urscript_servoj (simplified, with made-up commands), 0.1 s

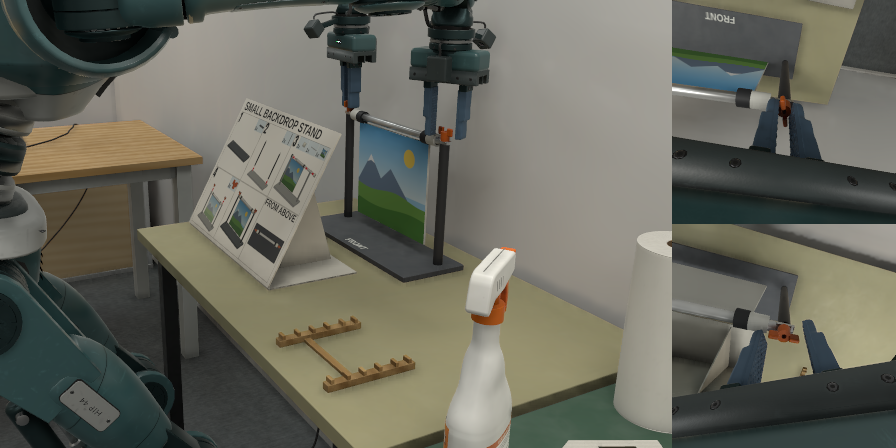R joints 94 19 -99 61 -83 85 -165, 587 -128 232, 0 0 -100, 45 -89 0, 40. L joints 90 24 -89 64 -91 90 -145, 588 159 233, 2 -1 -100, 8 100 -1, 13. Torso joints 349. Base. Camera -153 -1073 465, 48 82 -31, 87 -50 2
right: servoj([1.6448, 0.3335, -1.7200, 1.0672, -1.4481, 1.4914, -2.8842])
right: rq_move(161)
left: servoj([1.5632, 0.4209, -1.5533, 1.1153, -1.5863, 1.5628, -2.5291])
left: rq_move(224)
set_torso([0.349])
set_base([0.000, 0.000, 0.0000])

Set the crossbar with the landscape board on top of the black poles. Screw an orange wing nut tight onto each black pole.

right: rq_move(231)
left: servoj([1.5633, 0.4209, -1.5532, 1.1152, -1.5861, 1.5632, -2.5302])
left: rq_move(231)
set_base([0.000, 0.000, -0.0001])
